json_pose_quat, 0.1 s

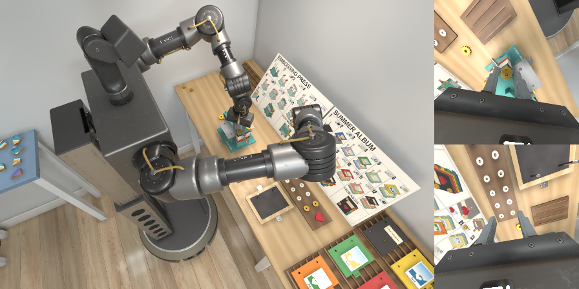R 571 -257 154, 0 0 -100, -99 12 0, 46. L 452 -17 153, 0 0 -100, -62 78 0, 31. Base. Camera 97 -557 1027, 22 50 -84, 89 -45 -4
{"right": {"position": [0.571, -0.257, 0.154], "rotation": [0.001, 0.664, -0.748, -0.002], "gripper": 0.046}, "left": {"position": [0.452, -0.017, 0.153], "rotation": [0.002, 0.329, -0.944, 0.002], "gripper": 0.031}, "base": [0.000, 0.000, 0.000]}

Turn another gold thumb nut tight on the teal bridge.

{"left": {"position": [0.453, -0.017, 0.153], "rotation": [0.002, 0.552, -0.834, 0.002]}}
